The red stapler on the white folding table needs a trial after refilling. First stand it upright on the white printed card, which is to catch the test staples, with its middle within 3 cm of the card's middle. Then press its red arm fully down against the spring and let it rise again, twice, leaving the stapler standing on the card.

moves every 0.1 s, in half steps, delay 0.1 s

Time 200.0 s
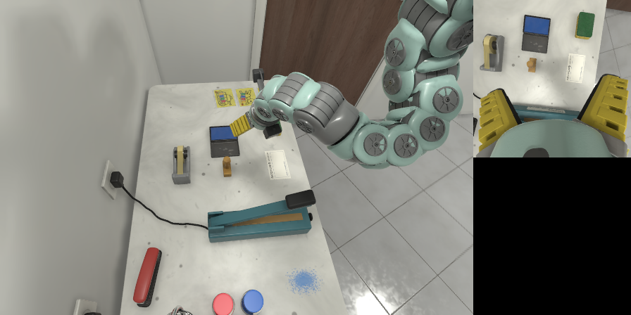C556 R518624359493589546593489535087e555583312

hold
R495502494498508501500
R490506484495518503497
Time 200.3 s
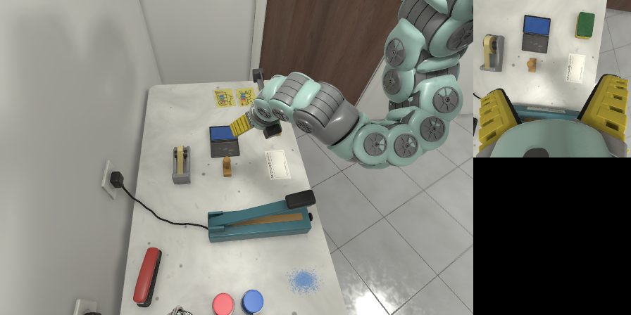C556 R518624359494589545594489534087e554583312

R483508474493530504500
R478508468490542505500
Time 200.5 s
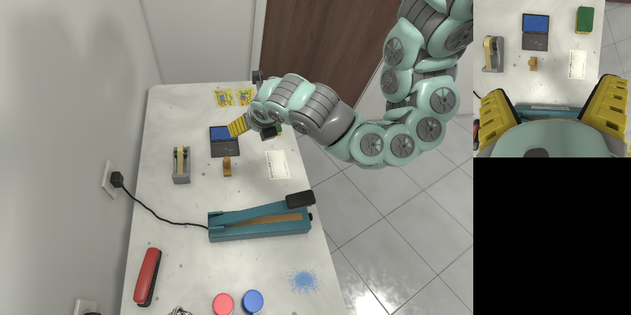C556 R516625356497590544597491524085e552583311

R469506464489552509497
R462504459489560509494
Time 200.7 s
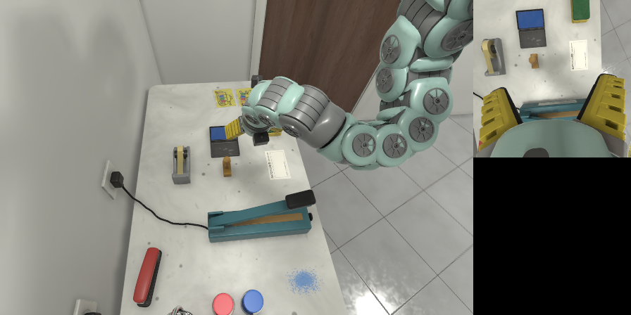C556 R514626354501591541599493511083e549582311

R463504457488564507500
R460500461489566507500
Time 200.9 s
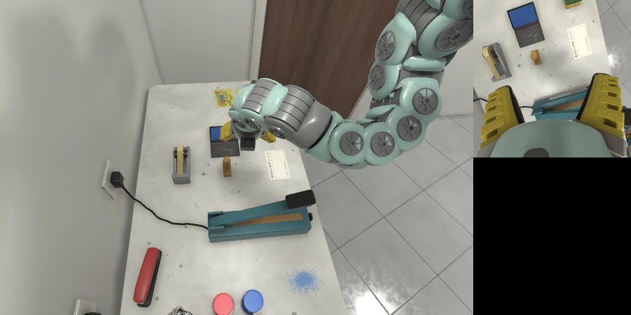C556 R509626348509593535599497483079e540580310

R459502463489566507500
R457502462489566507500
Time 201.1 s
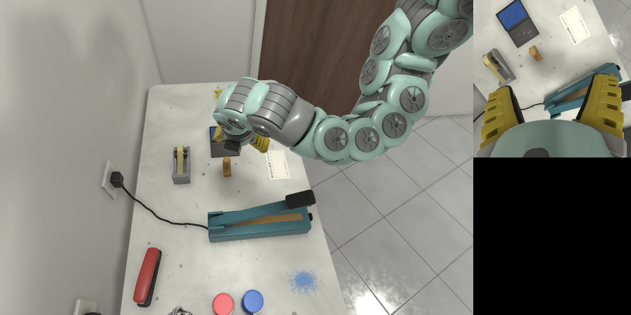C556 R505626344514594530592499460079e534578311

R457502462488566507500
R457500462488566507497
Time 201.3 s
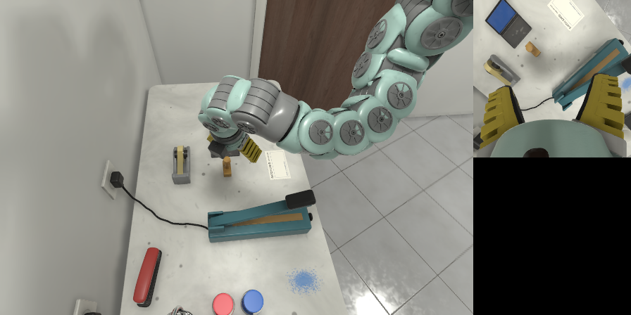C556 R502627341518595524583498444079e532577312

R455496462486566504500
R456494458484564504500
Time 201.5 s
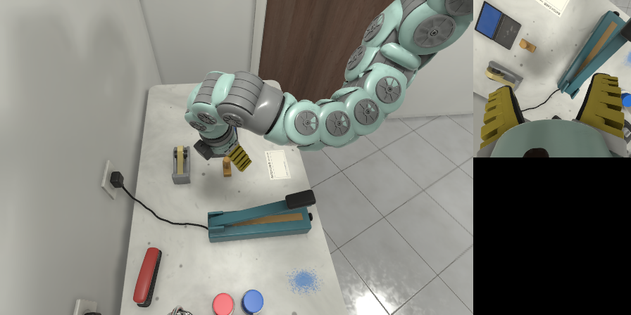C556 R496627336521597513563497423079e524574317

R456490458484564504500
R461488457483566501500
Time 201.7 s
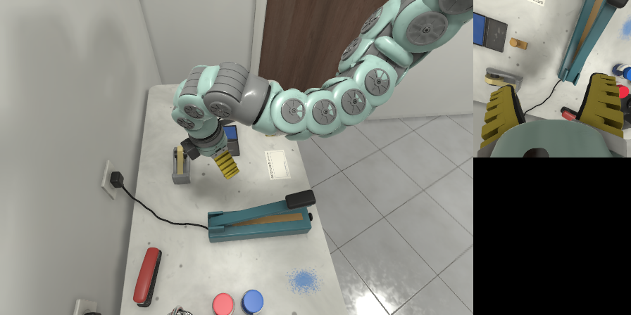C556 R493626333522597506549494413076e521573319

R461484457482566499500
R461480457482566499500
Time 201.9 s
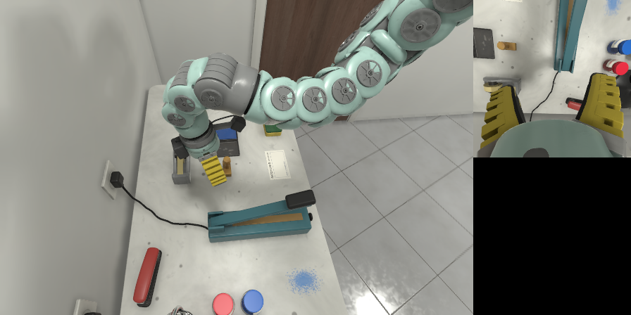C556 R489625328523597495527489404076e518571323

R463478456480566496500
R465474456481564492500
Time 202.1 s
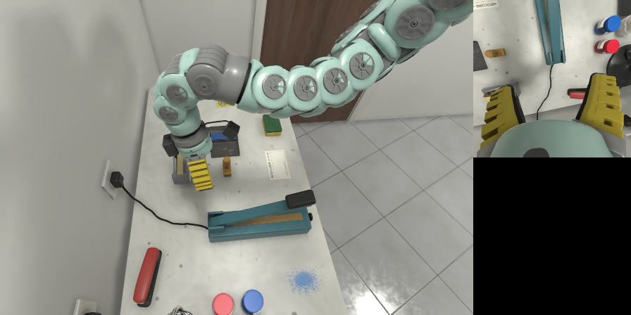C556 R485622322521596481498481402076e514569329

R465472456482564490500
R465472456482564490500
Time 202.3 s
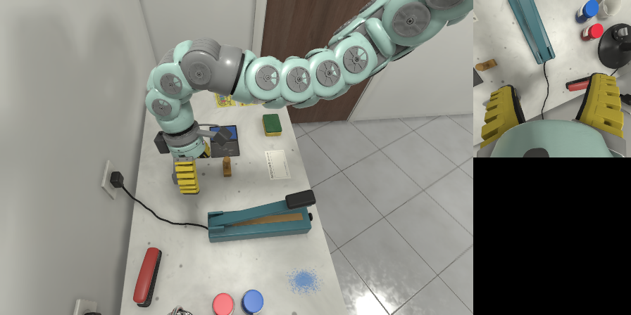C556 R482620319520594474480478405076e513568331

R465470458481564488500
R462468459481564486500
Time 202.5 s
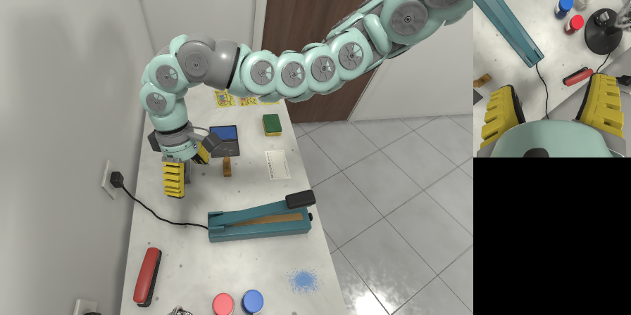C556 R478616314516591462453473416076e510567335

R456466460482564484500
R452464458484564485500
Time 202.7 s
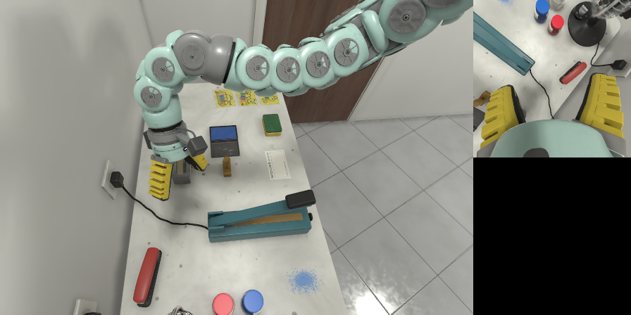C556 R475614310513588455438472427076e509566336

R451464460484564485500
R448462457482564484500
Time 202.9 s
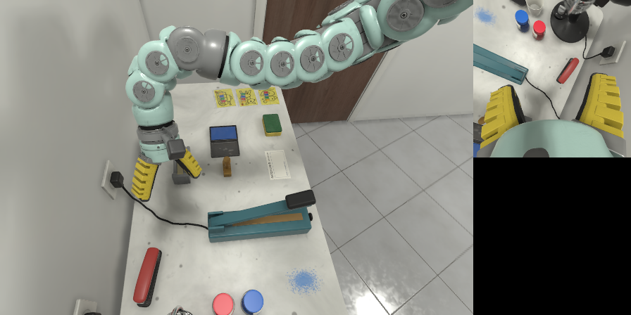C556 R470610306507585448421473445076e507565339

R445462461482562484500
R443464460482562484500
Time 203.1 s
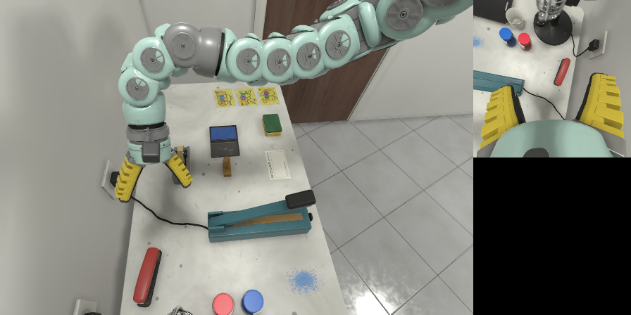C556 R463606301498581442407477471076e504563340

R446466457482562482500
R448466457480560482500
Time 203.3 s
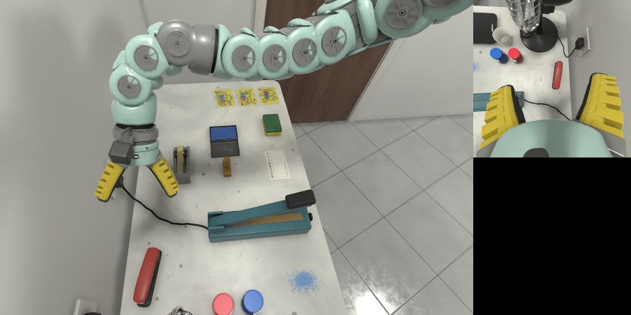C556 R458602297491578438402483494076e503561340

R455470463482554484500
R461476470483546487500
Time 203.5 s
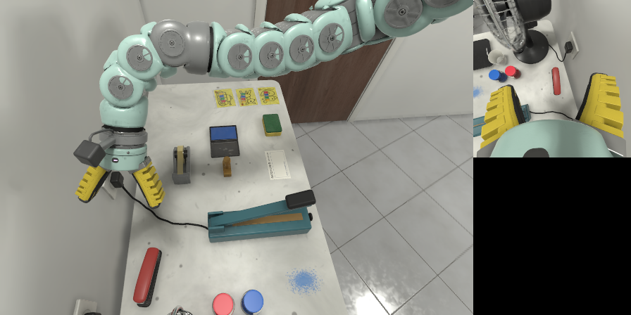C556 R453599293483575436402491515076e501560338

R469480472484536489500
R475484480488526492500
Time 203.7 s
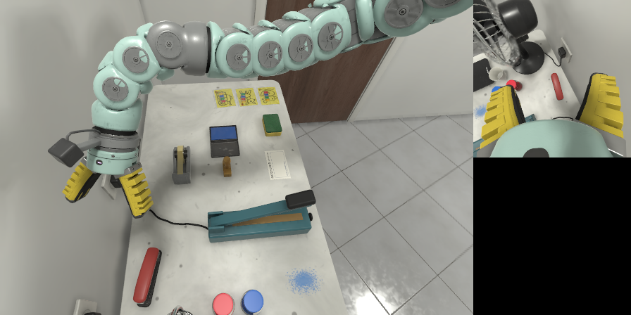C556 R451598291479573435403495526076e501559338

R486488485491516495500
R493494494496508499500
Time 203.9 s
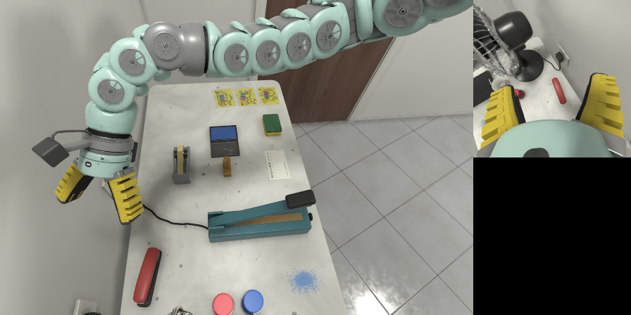C556 R448596289476571434406500534076e500558337

hold
hold
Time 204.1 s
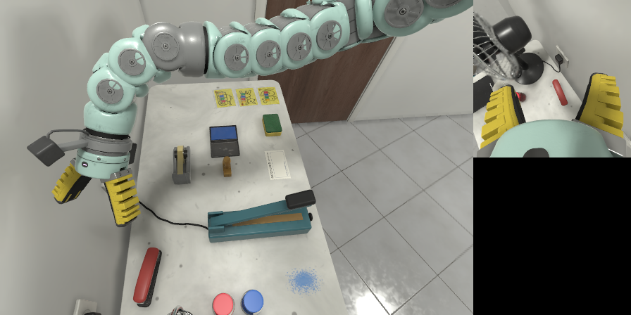C556 R448596289475571434406500535076e500558337

hold
R500502500
R500508500e500506500
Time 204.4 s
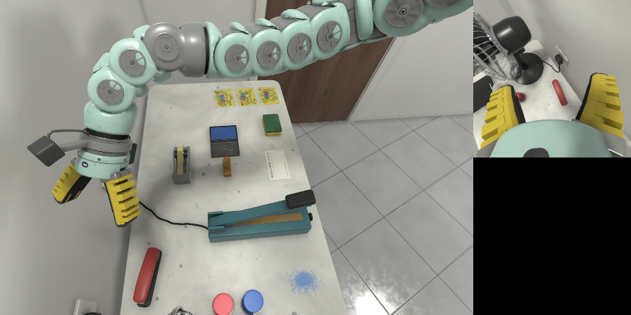C556 R448596289475571434406500535076e500558337

R500516500e500516500
R500524500e500524500
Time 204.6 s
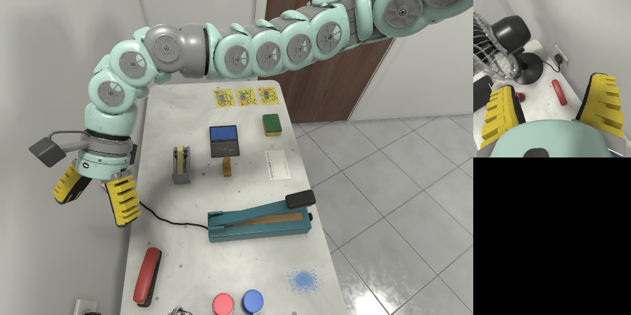C556 R448598289475571434406500535076e500560337

R500530500e500532500
R500536500e500538500
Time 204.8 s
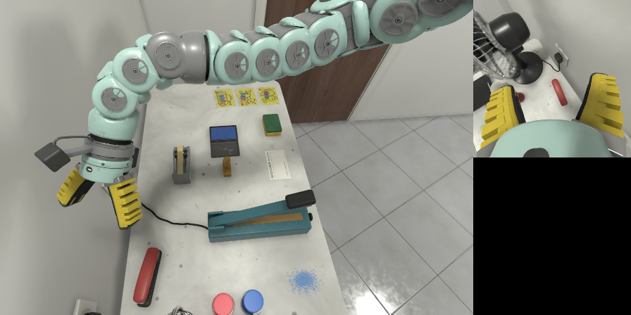C556 R448601289475571434406500535076e500563337

R500544500e500544500
R500552500e500546500
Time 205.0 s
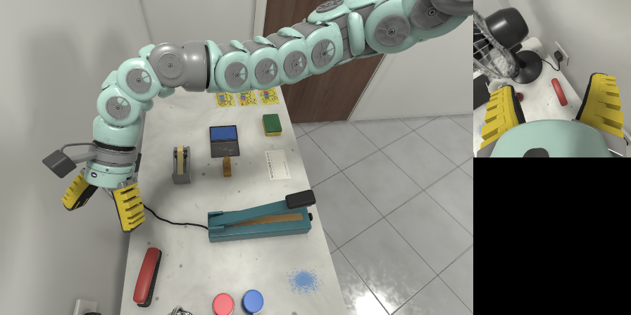C556 R448606289475571434406500535076e500568337

R500550500e500544500
R500544500e500540500
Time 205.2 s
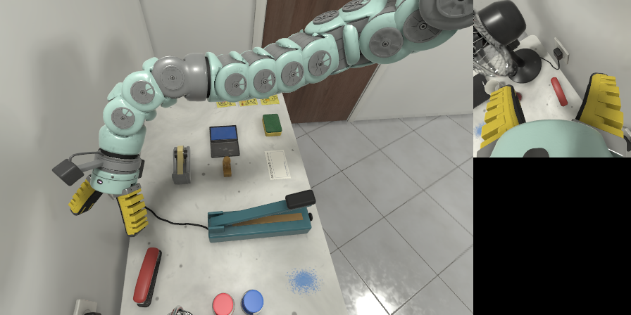C556 R448611289475571434406500535076e500572337

R500540500e500538500
R500536500e500536500
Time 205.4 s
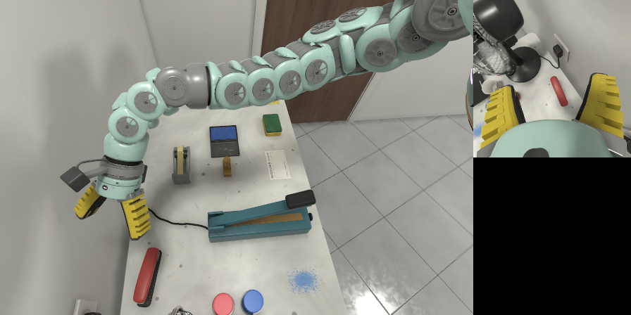C556 R448615289475571434406500535076e500577337

R500536500e500536500
R499536502e500538500
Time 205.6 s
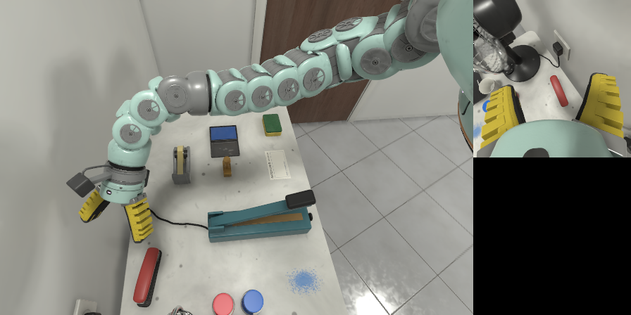C556 R448619289475571434406500535076e500580337

R500538500e500538500
R500538500e500538500
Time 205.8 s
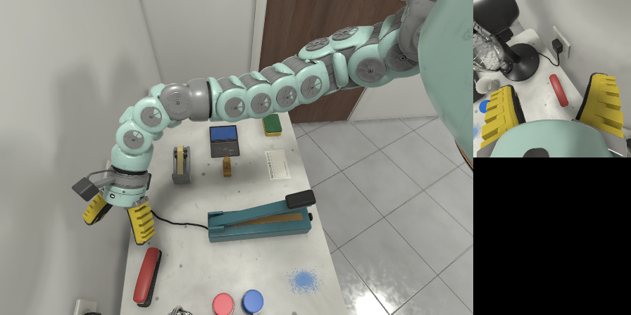C556 R448622289475571434406500535076e500582337

R500538500e500538500
R500538500e499538502
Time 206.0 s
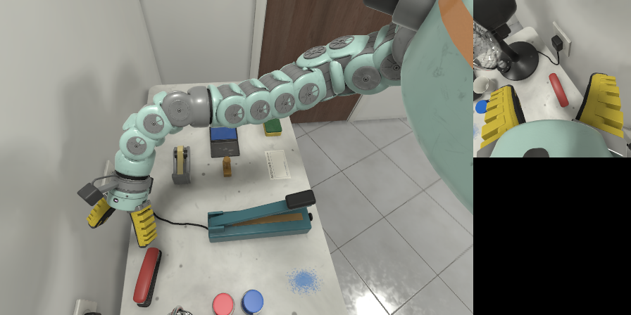C556 R448626289475571434406500535076e500586337

R500542500e500542500
R500538500e500540500
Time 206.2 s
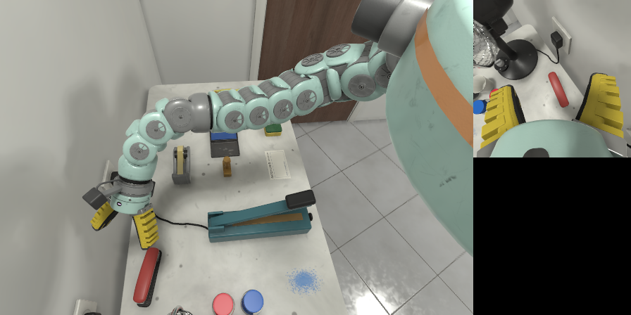C556 R448630289475571434406500535076e500590337

R500538500e500540500
R500542500e500542500
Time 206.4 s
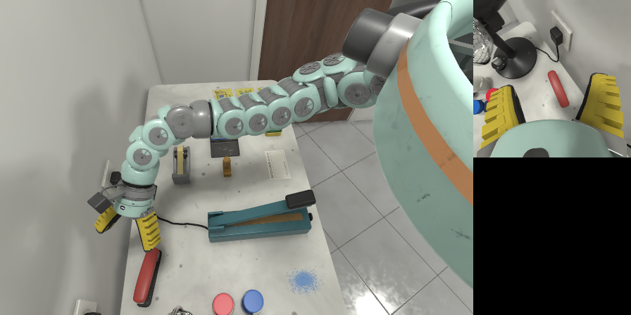C556 R448634289475571434406500535076e500595337

R500544500e500542500
R500542500e500540500
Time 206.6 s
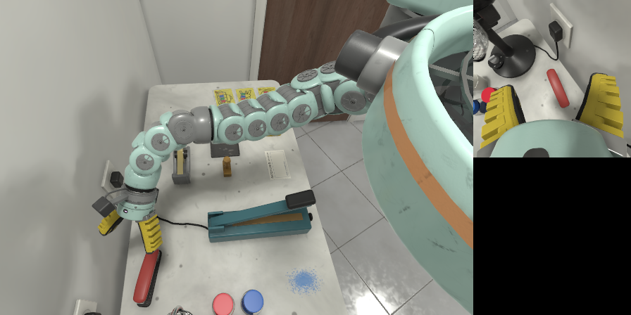C556 R448639289475571434406500535076e500599337

R500536500e500538500
R500538500e500540500
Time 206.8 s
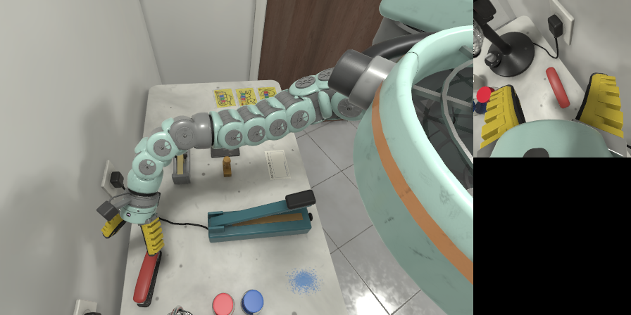C556 R448644289475571434406500535076e500605337

R500544500e500544500
R500544500e500544500
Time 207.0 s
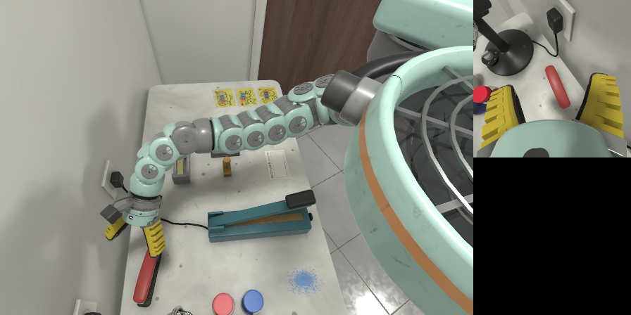C556 R448647289475571434406500535076e500608337

R500542500e500542500
R500542500e500542500
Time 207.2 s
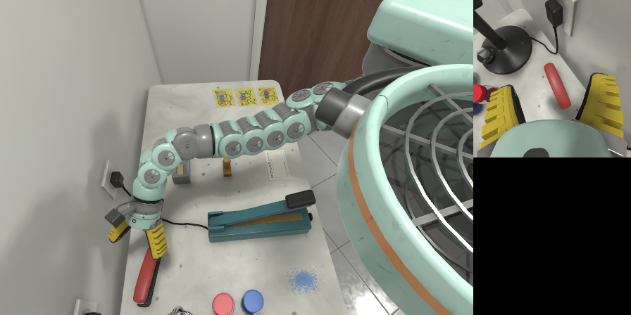C556 R448652289475571434406500535076e500612337

R500542500e500542500
R500542500e500542500
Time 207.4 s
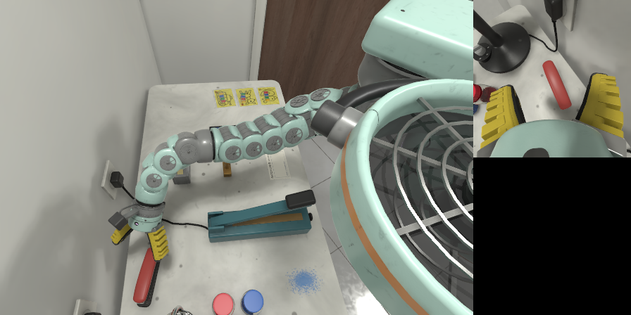C556 R448658289475571434406500535076e500619337

R500542500e500542500
R500540500e500542500
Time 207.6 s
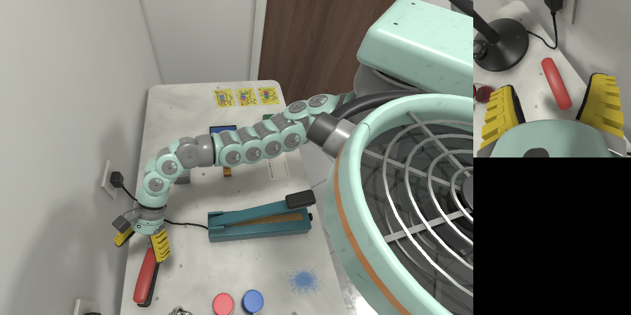C556 R448662289475571434406500535076e500623337

R500542500e500544500
R500546500e500546500
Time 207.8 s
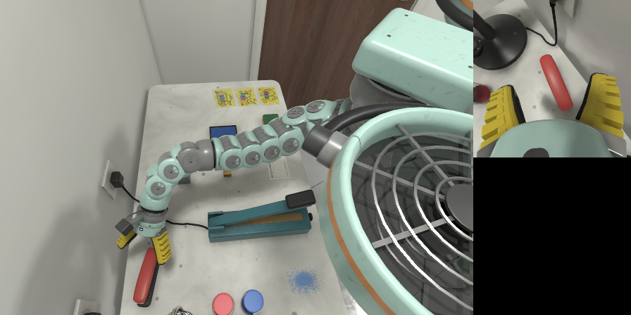C556 R448665289475571434406500535076e500626337

R500546500e500546500
R500542500e500544500
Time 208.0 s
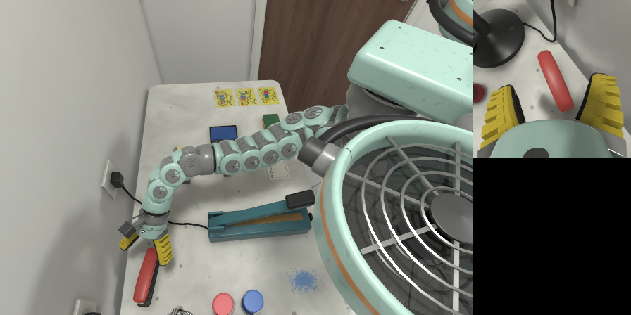C556 R448671289475571434406500535076e500633337

R500536500e500542500
R500530500e500536500
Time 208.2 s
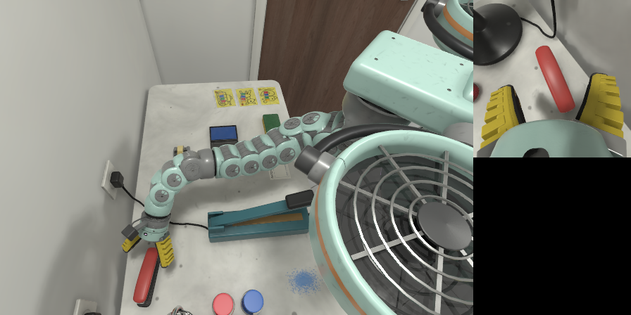C556 R448675289475571434406500535076e500637337

R500522500e500524500
R500512500e500512500
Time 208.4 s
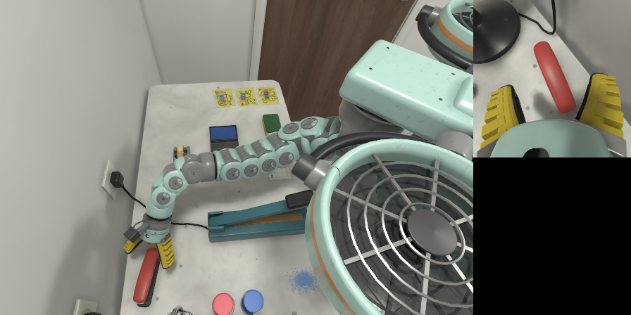C556 R448678289475571434406500535076e500640337

Re500504500
hold
